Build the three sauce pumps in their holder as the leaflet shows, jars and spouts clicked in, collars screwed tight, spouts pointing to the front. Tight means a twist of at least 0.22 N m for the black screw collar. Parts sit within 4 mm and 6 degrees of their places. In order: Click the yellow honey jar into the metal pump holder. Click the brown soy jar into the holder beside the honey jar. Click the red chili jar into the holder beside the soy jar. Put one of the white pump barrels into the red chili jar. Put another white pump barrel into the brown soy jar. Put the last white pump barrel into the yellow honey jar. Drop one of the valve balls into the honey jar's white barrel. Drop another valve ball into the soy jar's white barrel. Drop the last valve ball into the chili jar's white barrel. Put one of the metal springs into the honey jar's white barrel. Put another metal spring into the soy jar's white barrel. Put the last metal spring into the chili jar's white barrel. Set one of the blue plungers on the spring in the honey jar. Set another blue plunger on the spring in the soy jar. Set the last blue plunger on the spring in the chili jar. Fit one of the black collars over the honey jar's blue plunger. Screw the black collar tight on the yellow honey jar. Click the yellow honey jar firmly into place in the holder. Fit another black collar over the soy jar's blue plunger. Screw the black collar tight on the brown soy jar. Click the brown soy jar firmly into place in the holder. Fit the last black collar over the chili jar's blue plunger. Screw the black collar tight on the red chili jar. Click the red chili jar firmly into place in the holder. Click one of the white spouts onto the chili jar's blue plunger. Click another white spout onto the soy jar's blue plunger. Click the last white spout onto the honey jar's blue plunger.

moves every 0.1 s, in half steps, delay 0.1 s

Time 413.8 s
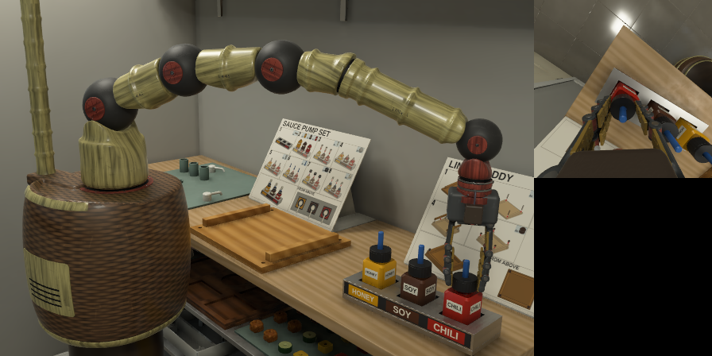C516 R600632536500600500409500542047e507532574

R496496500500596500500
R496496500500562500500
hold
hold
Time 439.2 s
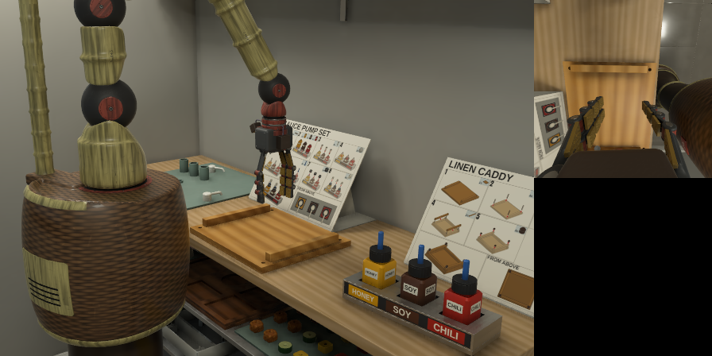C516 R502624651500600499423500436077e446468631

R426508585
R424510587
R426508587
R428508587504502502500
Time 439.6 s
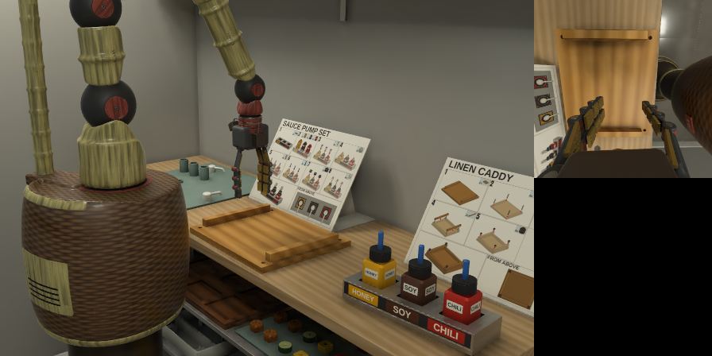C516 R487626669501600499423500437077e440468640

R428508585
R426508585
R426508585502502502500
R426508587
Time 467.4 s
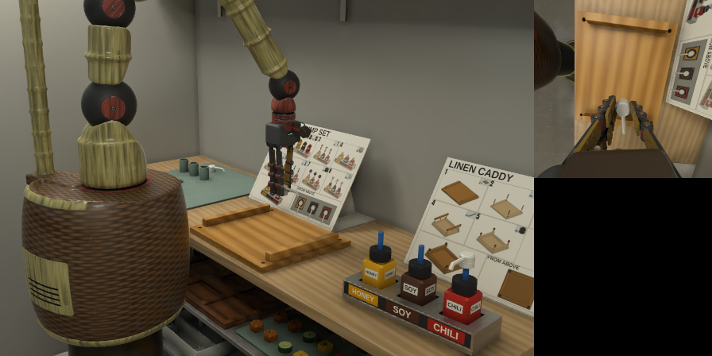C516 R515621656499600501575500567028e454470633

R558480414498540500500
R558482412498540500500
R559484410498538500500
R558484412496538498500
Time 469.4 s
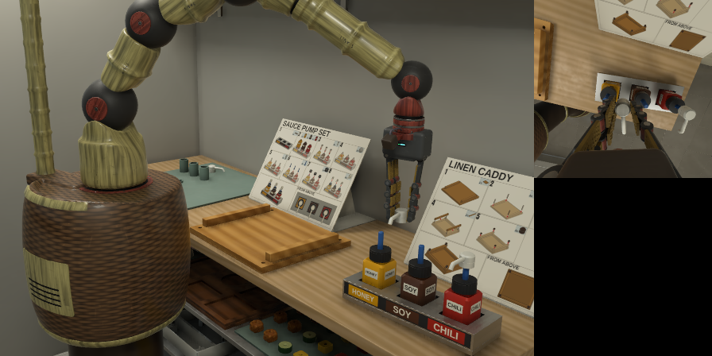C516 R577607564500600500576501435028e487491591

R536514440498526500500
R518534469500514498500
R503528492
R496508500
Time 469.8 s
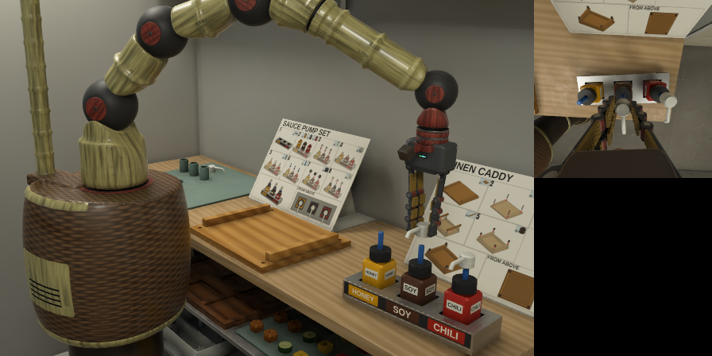C516 R583613555499600501567501426028e493499586

hold
hold
hold
hold
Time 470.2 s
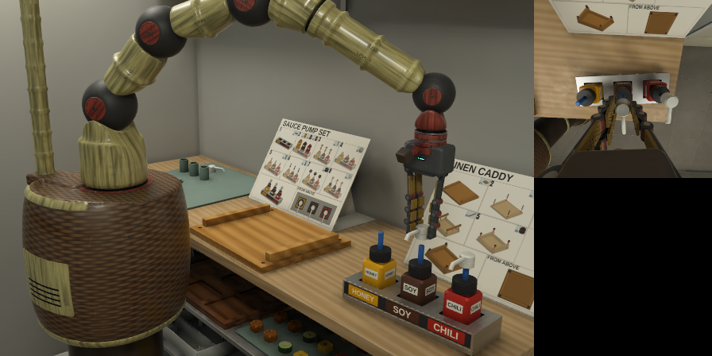C516 R583613555500600500567500426028e493499586

hold
R494496502
hold
hold
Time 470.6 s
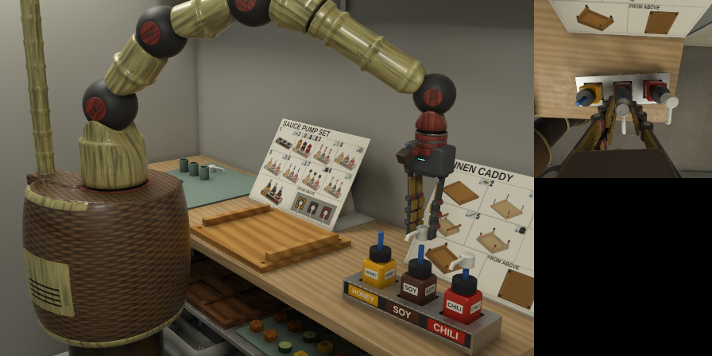C516 R583613555500600500567500426028e492499586

hold
hold
R496510498
R496522498
R498526498
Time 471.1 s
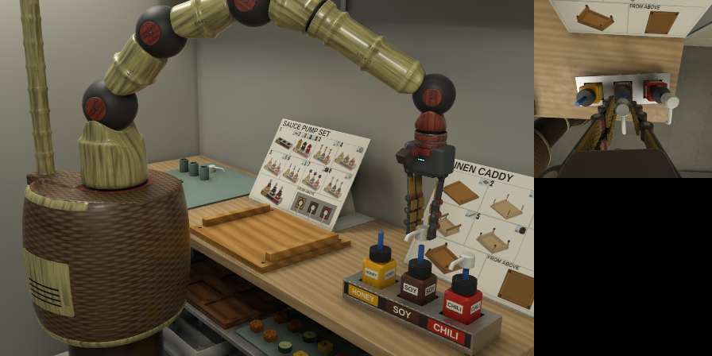C516 R583615555500600501567501426028e493500586

R500518498
R498516500
R496518502
R496518502
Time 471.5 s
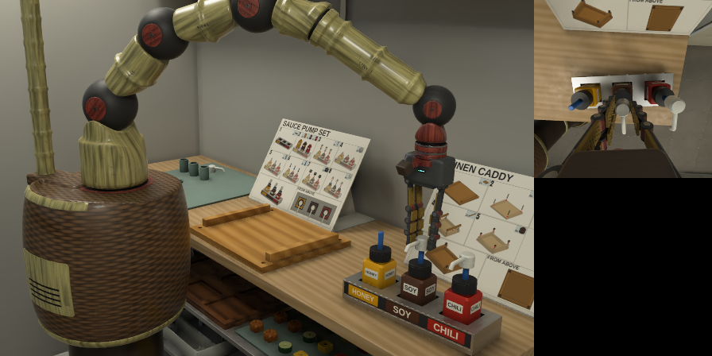C516 R583620555500600501567500426028e494502585

R494524500
R494524500
hold
R496514500
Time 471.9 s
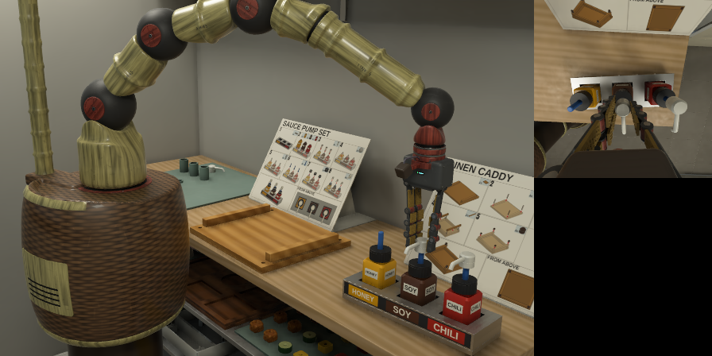C516 R583620555500600501567500426028e495504585

R496504500
R496496500
R496490500
R496488500
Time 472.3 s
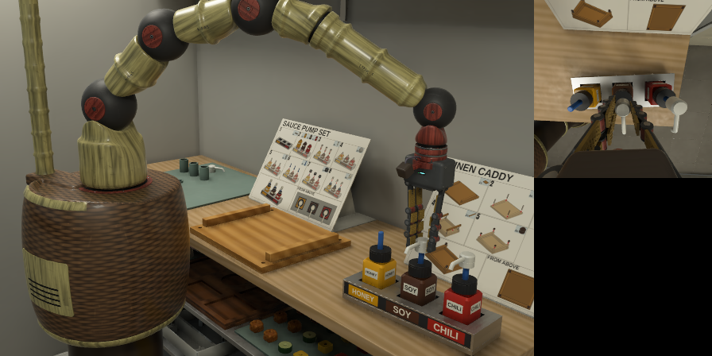C516 R583620555499600501567501426028e495503585

hold
hold
hold
R498496498
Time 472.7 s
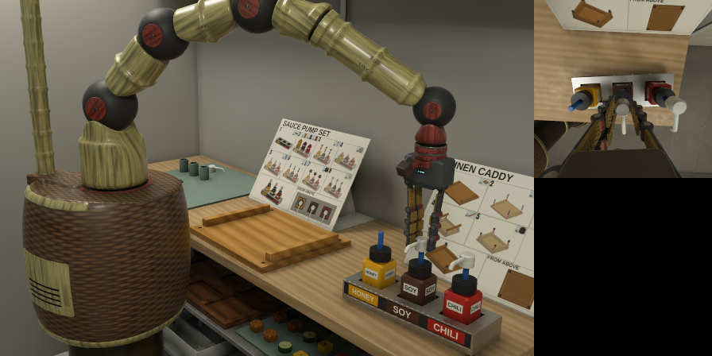C516 R583619555500600501567501426028e494502585

R498500498
R498502498
hold
hold
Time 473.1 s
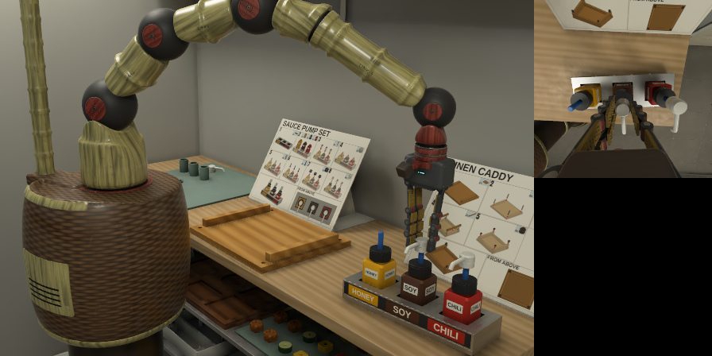C516 R583620555499600501567501426028e495503585

hold
R498498498500500498518
hold
hold
R498498500
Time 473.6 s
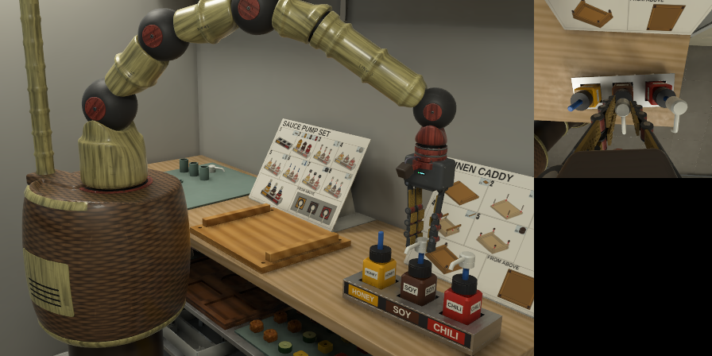C516 R583620555500600501567501426028e495503585

hold
hold
hold
hold
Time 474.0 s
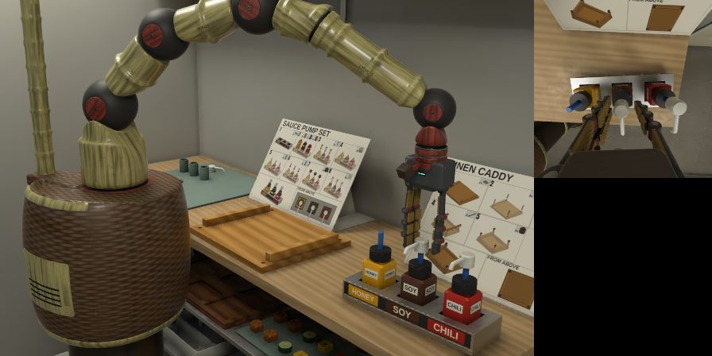C516 R583620555500600501567501426046e494503585

R496482500
R496456500
R491432513498498500500
R479422539498492500500
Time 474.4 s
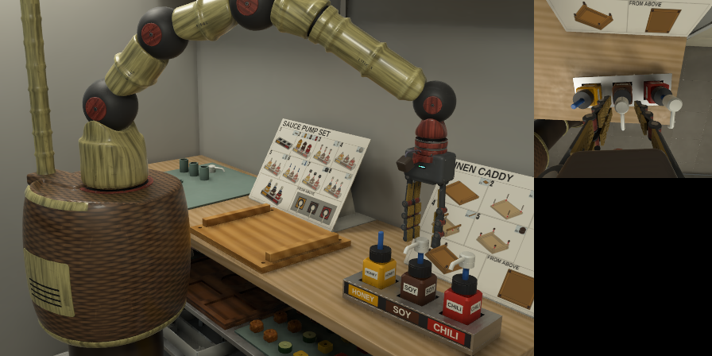C516 R583613556500600500567500426046e492498586

R465438566500486500500
R456468587502482500500
R453496599502480502500
R453504599500480502500
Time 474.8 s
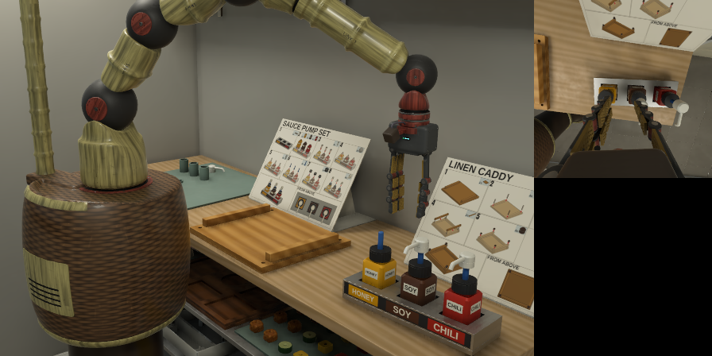C516 R575605573501600500576500435046e484487596

R453506599500478500500
R451504599502478500500
R449504601502478500500
R451502601502478502500
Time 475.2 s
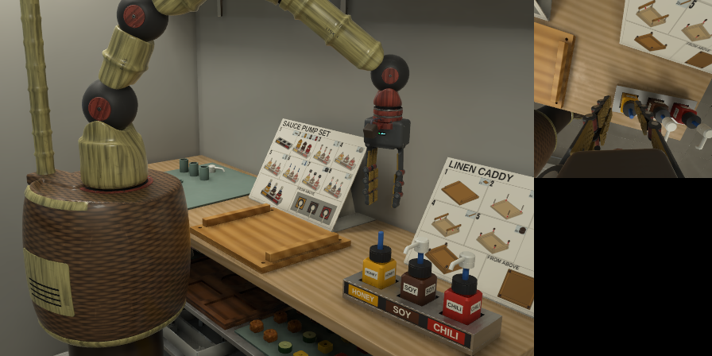C516 R565607594501600500585499448046e478480606

R451504601502478502500
R453504599502480500500
R451506599502480500500
R451504599502478500500
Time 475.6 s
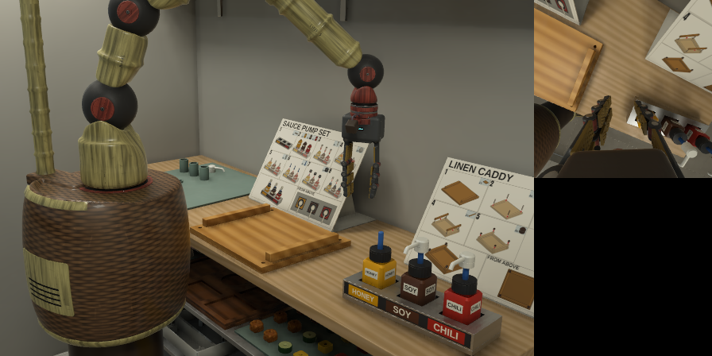C516 R556609616501600500592499462046e472476616

R451504601502478502500
R453502601500478500500
R453504601500480500500
R451504599502480500500
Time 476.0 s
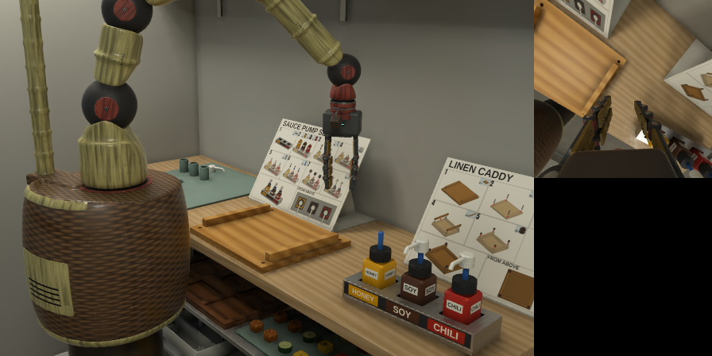C516 R546610637501600499597499477046e466473625

R451504599502478502500
R451504599502478502500
R453504599502478500500
R453504599502478500500
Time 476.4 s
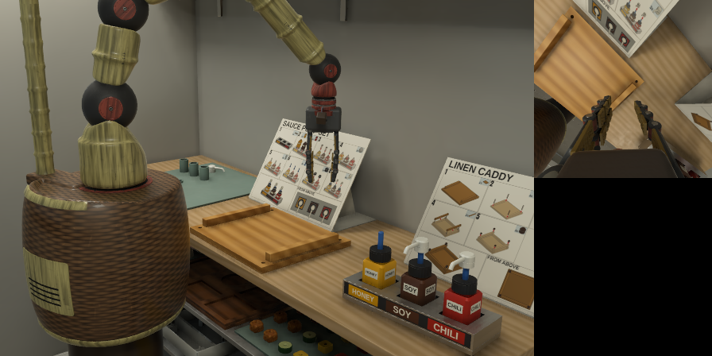C516 R536612659500600499600500493046e462472634

R453504601502480500500
R451504601502480500500
R451504599502478500500
R453504599502478502500
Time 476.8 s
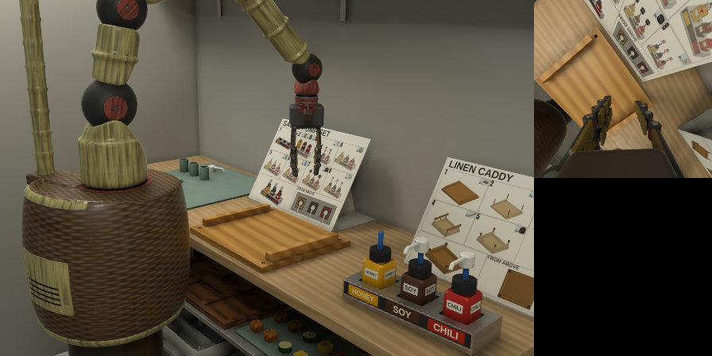C516 R526614680501600499600499508046e458473643

R453504601502478502500
R453506601502478500500
R453506601502478500500
R453504599502480500500
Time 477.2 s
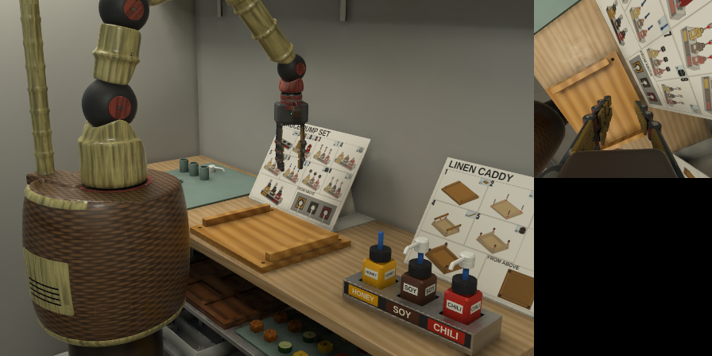C516 R516616702500600499597500524046e456475654

R453504599502480500500
R453504599502478500500
R455504601502478502500
R455504601502478502500
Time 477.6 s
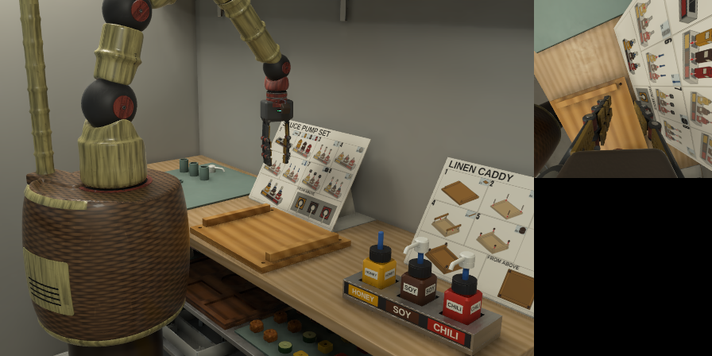C516 R506617723500600499592500539046e453479665

R455506599502478500500
R455506599504480500500
R455504599504480500500
R455502599502478500500
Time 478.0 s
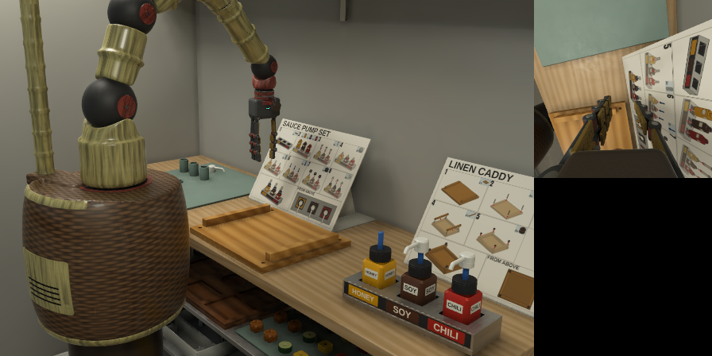C516 R497619745500600499585500553046e449484677

R455504599502478500500
R455506599502478500500
R457508597502478502500
R457510597502480502500
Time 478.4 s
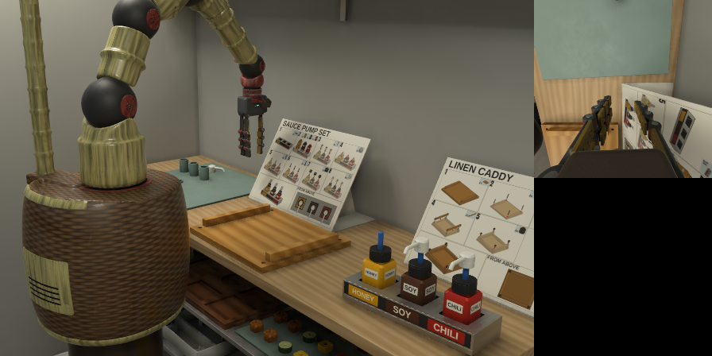C516 R487621766500600499575501566046e446492689

R461516597502480500500
R463522598502480500500
R465530596502480500500
R469538594504480500500
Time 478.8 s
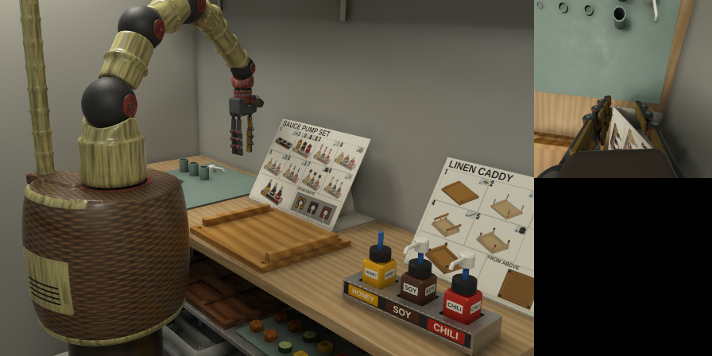C516 R479626788500600498565501576046e443506703

R471544592504480500500
R473546590504480500500
R478540581502482500500
R483532563502486500500
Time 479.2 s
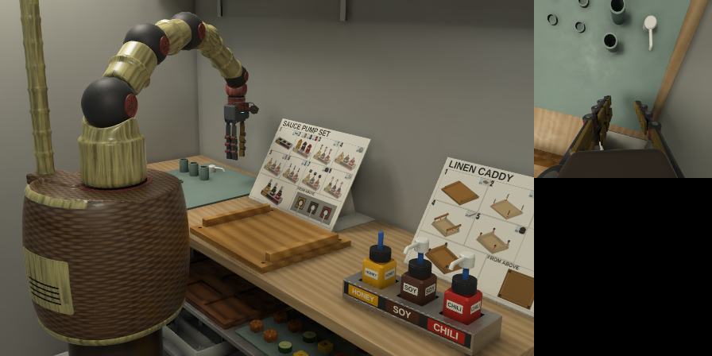C516 R473636807500600498553502585046e441526715

R489518539
R497506512504498500500
hold
R502494494
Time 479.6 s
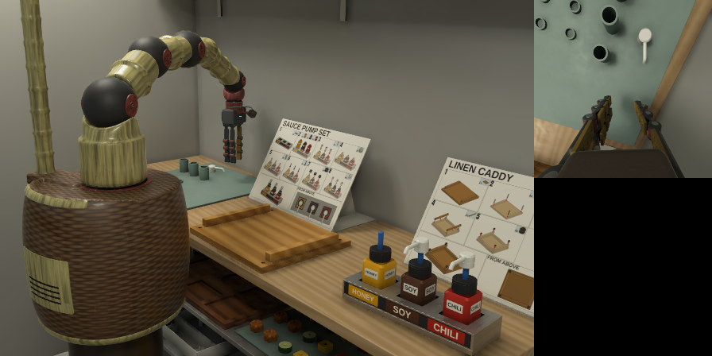C516 R471639813500600499550501586046e441533718

hold
B501503500
B504514500
R498496498 B509529500
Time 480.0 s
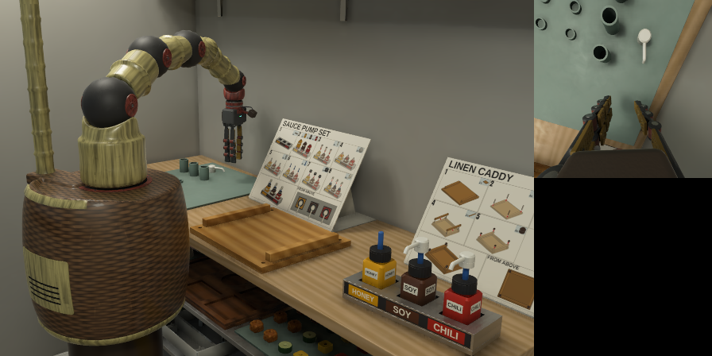C516 R470638814499600500550500586046e439534720

B513542500
B516550500
B517554500
B517553500
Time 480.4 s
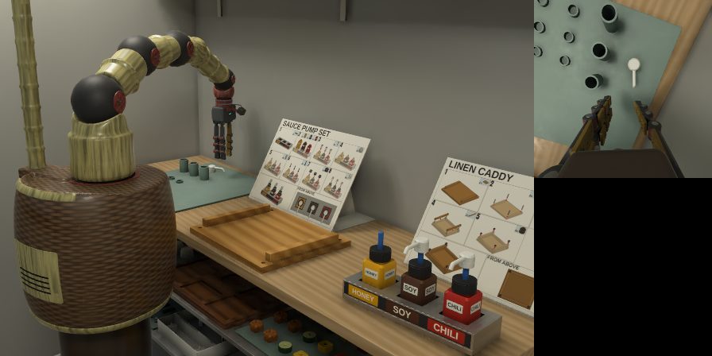C516 R457639832500600500550501586046e426534736

B515547500
B511536500
B506521500
hold
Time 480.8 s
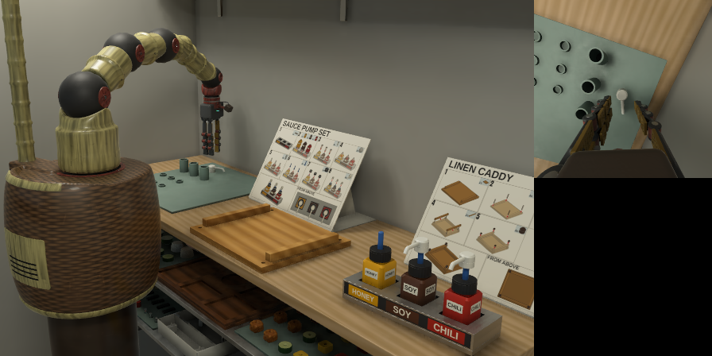C516 R447639845500600499550500586046e417532748

hold
hold
hold
hold
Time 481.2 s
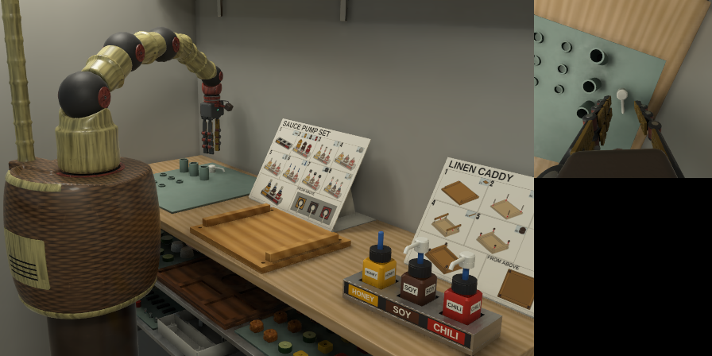C516 R448638844499600500550500586046e417533749

hold
hold
hold
hold
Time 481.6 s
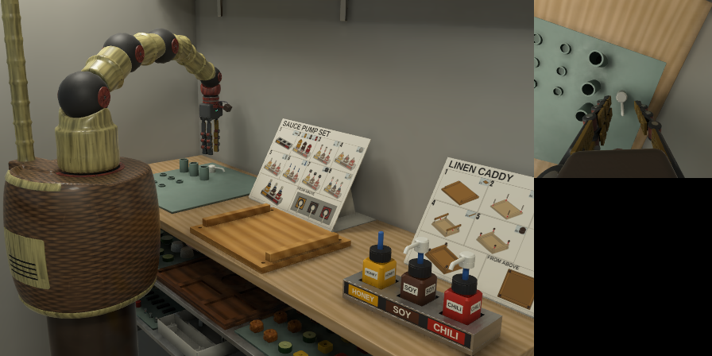C516 R447639844500600500550500586046e417533749

hold
R498512496
R498528494
R498534494
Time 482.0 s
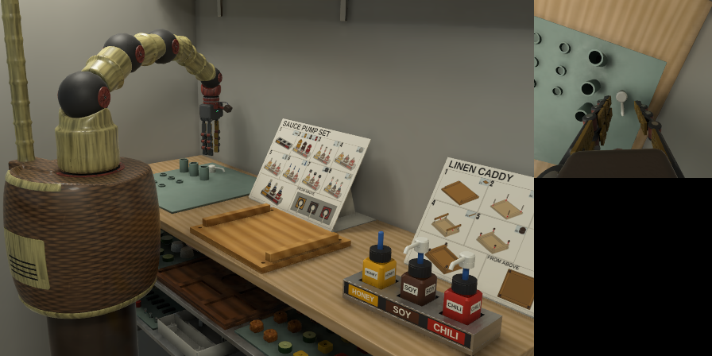C516 R447642844500600500550501586046e417536749

R500526496
R500512496
hold
hold
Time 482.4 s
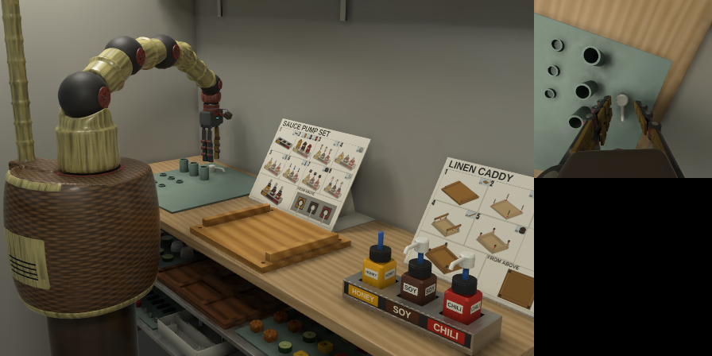C516 R447646844500600500550500586046e417538750

hold
hold
R500496494
R501494492
hold
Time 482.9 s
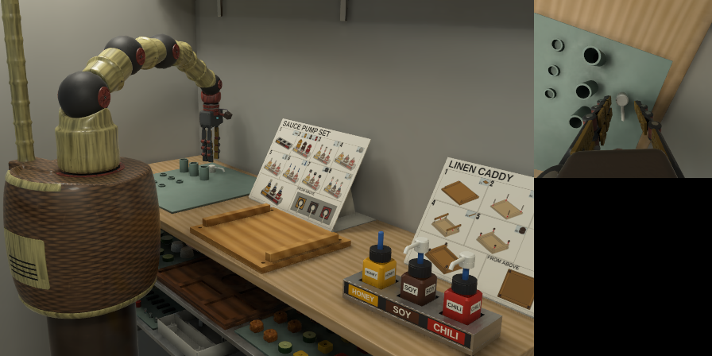C516 R447646844500600500550500586046e417537750

hold
hold
R496512496500498500500
R494530494
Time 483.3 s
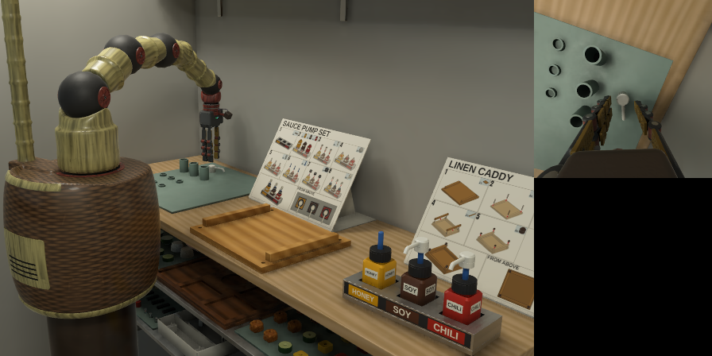C516 R447646844500600500550500586046e417538750

R495542492
R498538494
R500528496
R500518496
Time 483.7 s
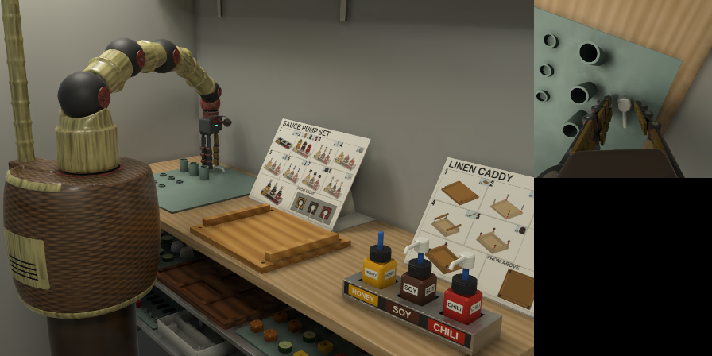C516 R447655843500600499550501587046e417544751

hold
R498498496
hold
hold
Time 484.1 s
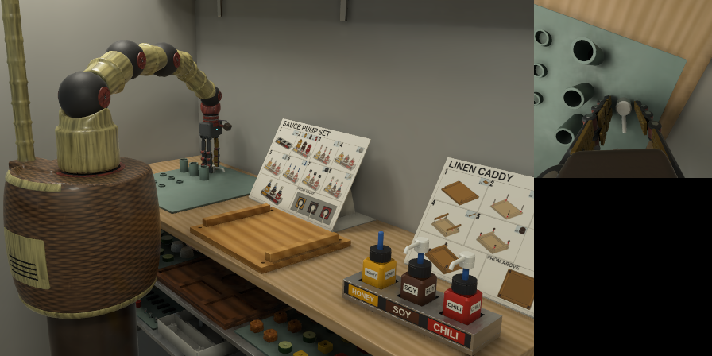C516 R447657843500600500550501587046e417544751

R500496496502500500475
hold
hold
hold
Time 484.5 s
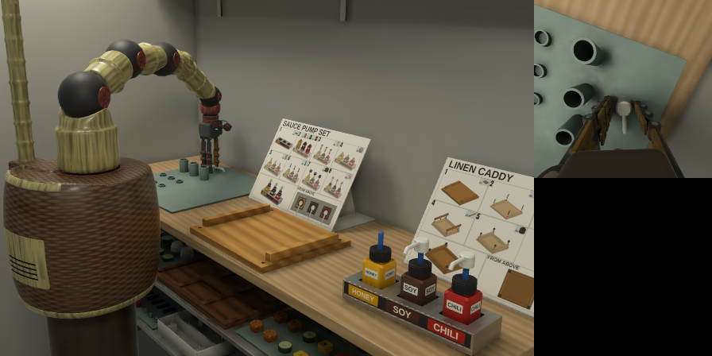C516 R447657843500600500550500587046e417544751

hold
hold
hold
hold
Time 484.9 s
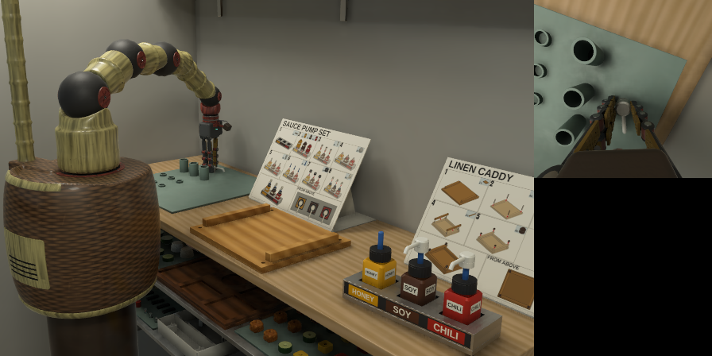C516 R447657843500600500550500587029e417544751

hold
hold
R500490494500500500490
R503468492
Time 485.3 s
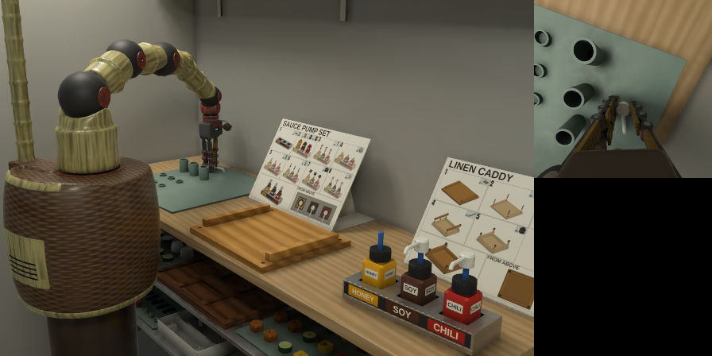C516 R447657843500600500550500587028e417544751

R505442484500502498500
R515426461500508500500
R527426432500514500500
R539438411500516502500
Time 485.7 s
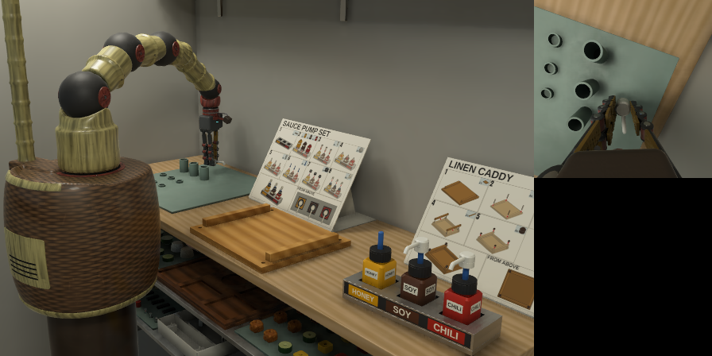C516 R449646838500600501553499585028e418527745

R541452403498518502500
R543464399496520500500
R543466401496520500500
R543464399498520500500
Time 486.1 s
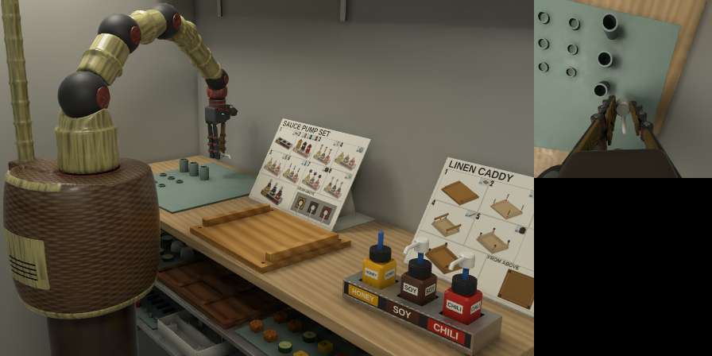C516 R458637818500600501564499577028e422509734

R543462399498520500500
R544462397498520500500
R543462399498520502500
R543464399498520502500
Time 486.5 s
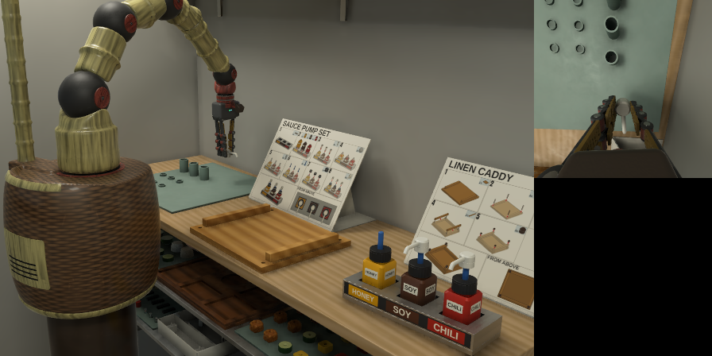C516 R467629797500600501574499567028e426496720

R543466399498520500500
R544470397498520500500
R545474397498520500500
R545480397498520500500
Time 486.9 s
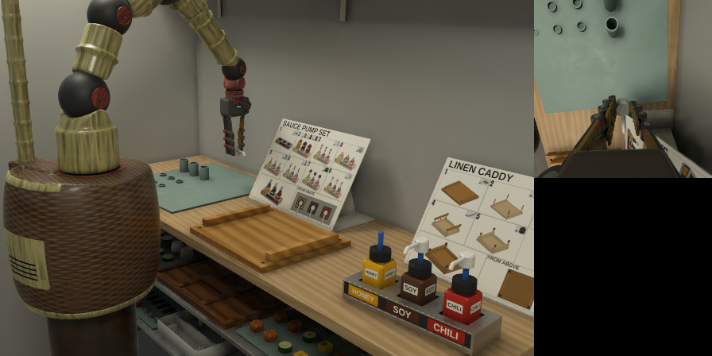C516 R476623776500600501583499555028e428486707

R545482397498520500500
R546486395498520500500
R546488395498520500500
R546490395498520500500
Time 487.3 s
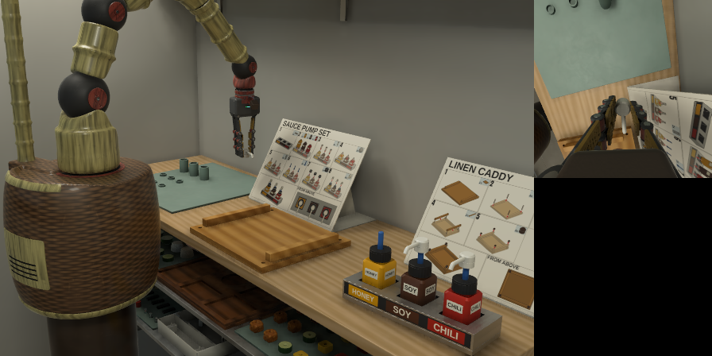C516 R485620755500600501591500542028e431480695

R546488395498522500500
R546490395498522500500
R544490395498520500500
R544490397498520500500
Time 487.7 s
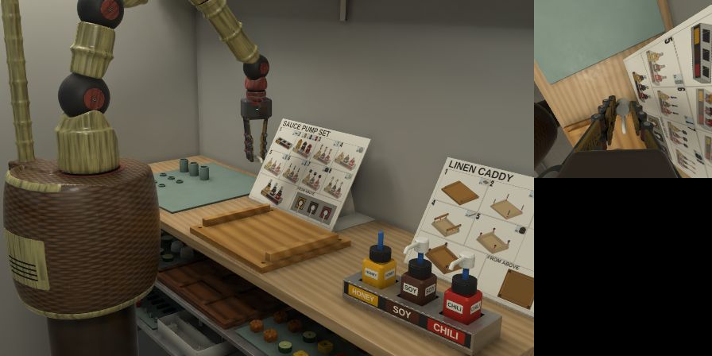C516 R495618733500600501596500528028e435477684

R545488397498520500500
R545488397498520500500
R544490397498520498500
R544490397498520498500
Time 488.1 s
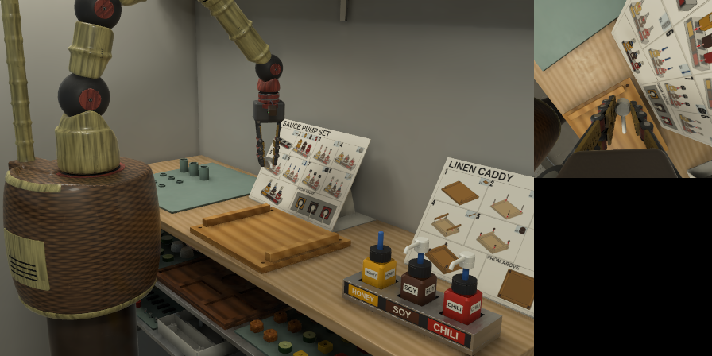C516 R505617711499600501599500513028e438475674

R544488397498522500500
R544488397498522500500
R543488399498520498500
R543488399496520498500
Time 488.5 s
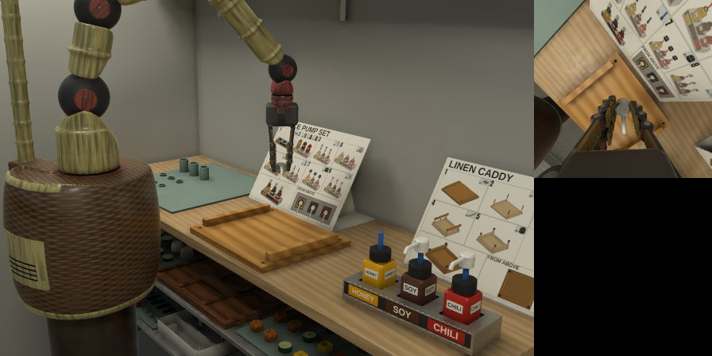C516 R514615689500600501600500498028e441475664

R543488399496520500500
R544488397498520500500
R544490397498520500500
R544488397498522498500
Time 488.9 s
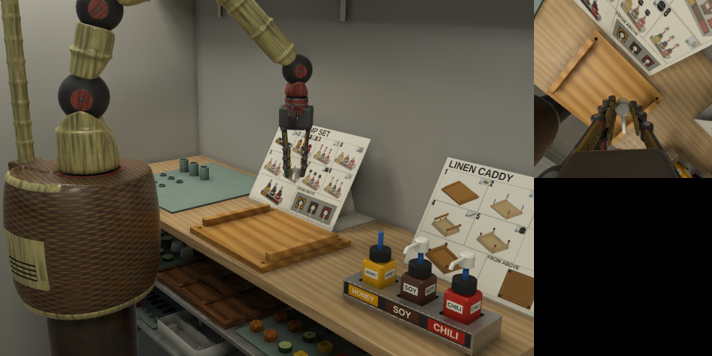C516 R524613667500600501599501483028e446476654

R544488397498522498500
R544488397498520500500
R544490397498520500500
R543490399498520498500
